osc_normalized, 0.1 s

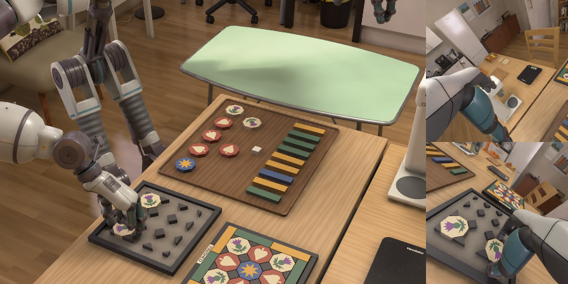R 572 -343 32, 0 -1 -100, 93 36 0, 42, tips 21 15 153, 21 101 155, 9 54 92. L 740 325 499, 0 0 -100, -100 0 0, 119, tips 22 14 152, 30 -130 154, 6 -130 154. Camera 1594 -889 1135, -62 52 -59, 65 76 -1

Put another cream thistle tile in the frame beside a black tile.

[-0.003, 0.011, 0.031, 0.000, 0.000, 0.000, 0.29, 0.000, 0.000, 0.000, 0.000, 0.000, 0.000, 0.000, 0.000, 0.000, 0.000, 0.000, 0.000, 0.000, 0.000, 0.000, -1.00, 0.000, 0.000, 0.000, 0.000, 0.000, 0.000, 0.000, 0.000, 0.000]
